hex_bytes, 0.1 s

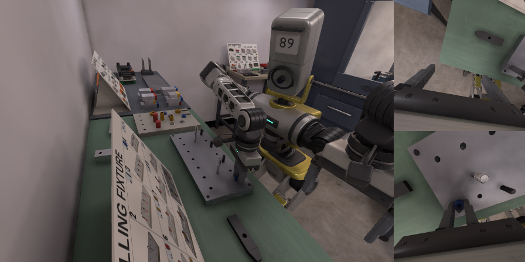R 162 432 464, 0 100 0, -22 0 98, 22. L 285 294 245, 0 100 0, -47 0 88, 110. Base. Camera 449, 3 50 87, 100 -6 0

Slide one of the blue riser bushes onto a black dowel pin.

8037FF7FB800800800AB7800800800800800800000800800800
